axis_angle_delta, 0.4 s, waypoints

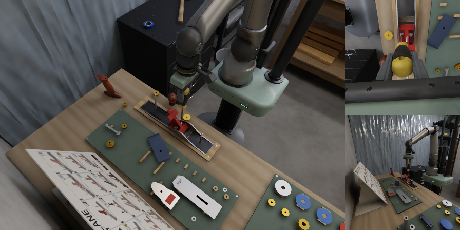R 410 -42 1027, 1 0 -100, 100 5 1, 31. Base. Camera 846 237 1639, -46 -34 -82, -62 78 3

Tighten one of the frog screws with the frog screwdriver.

position: 0.0 -0.6 -0.1; rotation: -0.55 -0.06 -0.83 0.4; gripper: 2.2
base: 0.0 0.0 0.0
